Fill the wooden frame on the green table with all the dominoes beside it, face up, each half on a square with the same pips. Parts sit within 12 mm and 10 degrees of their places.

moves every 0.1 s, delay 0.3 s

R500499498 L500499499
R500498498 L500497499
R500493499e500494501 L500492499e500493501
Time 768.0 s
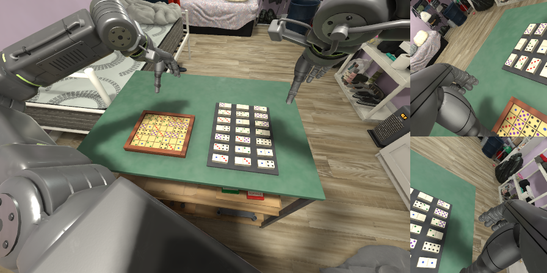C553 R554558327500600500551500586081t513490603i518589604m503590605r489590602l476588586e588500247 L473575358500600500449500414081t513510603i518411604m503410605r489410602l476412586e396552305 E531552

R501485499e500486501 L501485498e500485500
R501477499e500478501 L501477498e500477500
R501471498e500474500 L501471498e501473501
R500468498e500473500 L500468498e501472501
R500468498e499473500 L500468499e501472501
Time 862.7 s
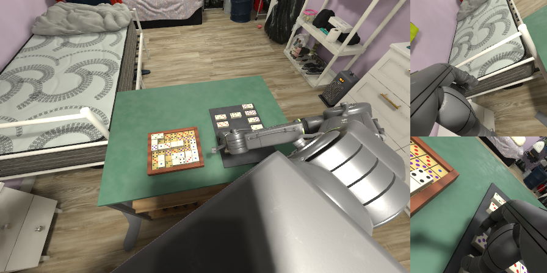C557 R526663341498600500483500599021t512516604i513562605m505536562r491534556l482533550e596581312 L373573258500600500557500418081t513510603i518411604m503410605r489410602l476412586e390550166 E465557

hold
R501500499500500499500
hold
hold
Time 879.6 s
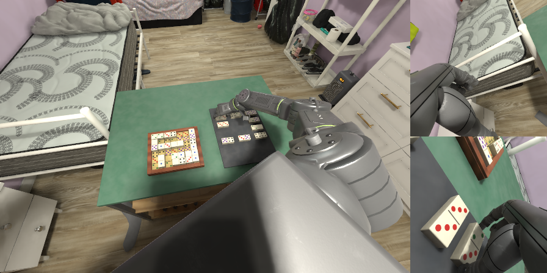C557 R523670390495593537401500485037t512506604i512573605m506536555r492533550l482533545e576591323 L373573257500600500557500418081t513510603i518411604m503410605r489410602l476412586e390550166 E465557

R499467498500499500500
R491464491500494500500
R481474481500488501500m500501499r499501499l500501499
R466484468500479501500e500494503
R454489458500472500500e492499505
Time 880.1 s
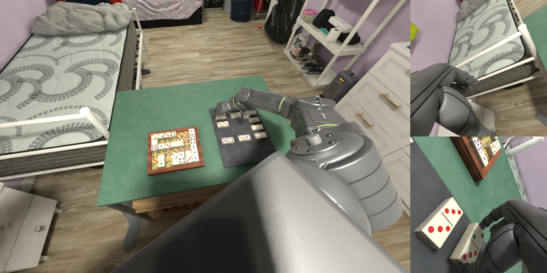C557 R523663390495593537401500484037t513506604i512574605m506537554r492534548l482534543e580586323 L373573257500600500557500418081t513510603i518411604m503410605r489410602l476412586e390550165 E465557

R446492452500467500500e485503507
R444494449500465500500e479508508
R443495449500465501500r500501499e473511509
R444496449500465500500e468512509
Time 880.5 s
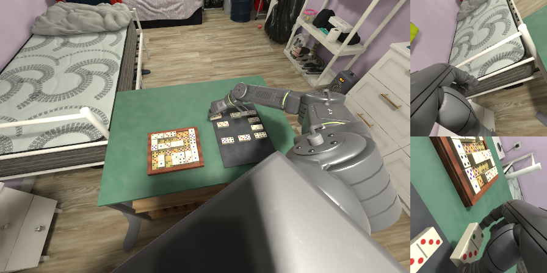C557 R511658379486593535408501460037t513506604i512574605m506538553r491535548l482535543e579585324 L373573257500600500557500418081t513510603i518411604m503410605r489410602l476412586e390550166 E465557

R444498449500466500500e461513510
R443499449500466500500
R443500450499466500500
R443501450499465500500
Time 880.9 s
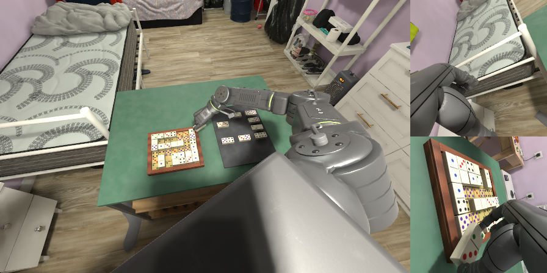C557 R488657359471593525436501423037t513506604i512574605m506538553r491536547l482535543e569588328 L373573257500600500557500418081t513510603i518411604m503410605r489410602l476412586e390550166 E465557

R443502451500465500500
R444504451500466500500e433509499
R446506453500468500500e431502497
R451507456500471500500e431495496
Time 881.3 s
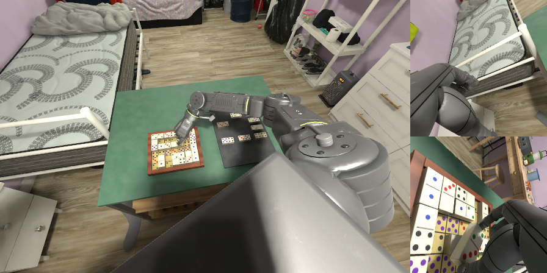C557 R468657341464593511473501404037t513506604i512574605m506538553r491536547l482535543e551593329 L373573257500600500557500418081t513510603i518411604m503410605r489410602l476412586e390550165 E465557

R460508464500476500500e439492494
R471508473500482501500e451494492
R483506484500489501500e470498492
hold
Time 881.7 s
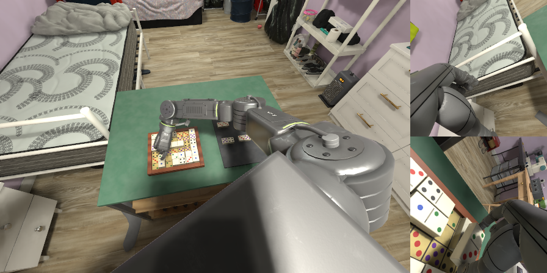C557 R450660325463593497509500400037t513506604i512574605m506538553r491536547l482535543e528593328 L373573257500600500557500418081t513510603i518411604m503410605r489410602l476412586e391551165 E465557

hold
hold
hold
hold
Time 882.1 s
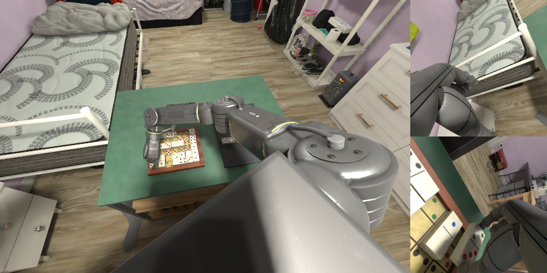C557 R446662321463593493518500402037t513506604i512574605m506538553r491536547l482535543e520592326 L373573257500600500557500418081t513510603i518411604m503410605r489410602l476412586e391550166 E465557

hold
R502499500
R502500501
hold
hold
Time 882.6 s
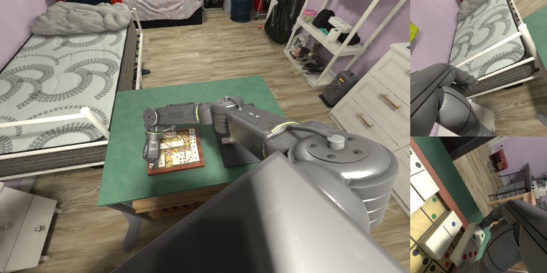C557 R446662322463593494518501402037t513506604i512574605m506538553r491536547l482535543e520592326 L373573257500600500557500418081t513510603i518411604m503410605r489410602l476412586e391550166 E465557

Rt499513499
hold
hold
R502501500
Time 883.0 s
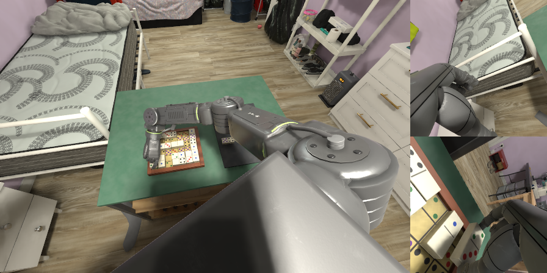C557 R446662322463593494518501402037t512506604i512574605m506538553r491536547l482535543e520593326 L373573257500600500557500418081t513510603i518411604m503410605r489410602l476412586e391550166 E465557

R502503502500500499500
Re494496500
R501503501
R501507500
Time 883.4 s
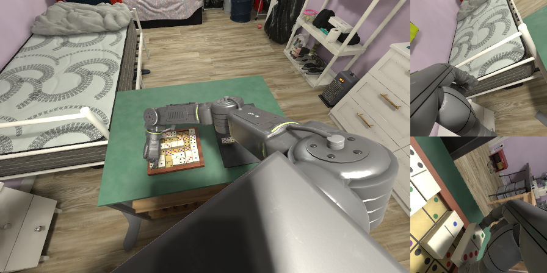C557 R446663322463593493518500402037t511506604i512574605m506538553r491536547l482535543e520593326 L373573257500600500557500418081t513510603i518411604m503410605r489410602l476412586e391550166 E465557

R502512499t501510500i501490500
R502512499t500503500i500497500
R501508500t500499500i500501500
R501503500t500499500i500501500
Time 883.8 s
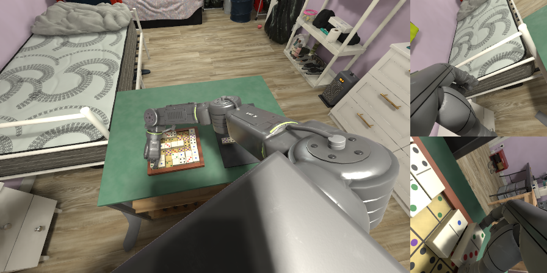C557 R446665322464593493518500402037t511506604i513574605m506538553r491536547l482535543e518593325 L373573257500600500557500418081t513510603i518411604m503410605r489410602l476412586e391551166 E465557

Rt500498500i500502500
Rt500498500i500502500
Rt500496500i500504500
Ri500502500m500499503r500499502l500499502
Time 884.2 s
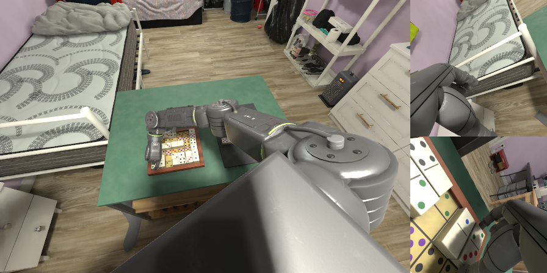C557 R446667322464593493518500402041t511504604i513576605m506538553r491536547l482535543e517594324 L373573257500600500557500418081t513510603i518411604m503410605r489410602l476412586e391551166 E465557

R501497500t501497500i500501500m500499506r500499505l500499504
R501485500t501499500m500498506r500499504
R503473501m500500505e511486513
R514472506500504500500m500500504r500500502l501499503
R528480512500509500500
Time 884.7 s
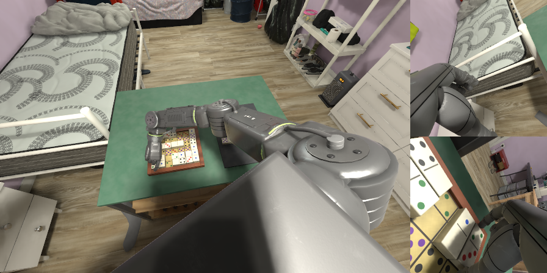C557 R446667322464593494518500402046t512500604i513579605m506537557r492535550l482534545e518593325 L373573257500600500557500418081t513510603i518411604m503410605r489410602l476412586e391551166 E465557

R547489522500517500500r500500502
R561493529500522501500r500500502l500500502
R570496534500526501500e581490508
R573498535499527501500r500500501e578487502
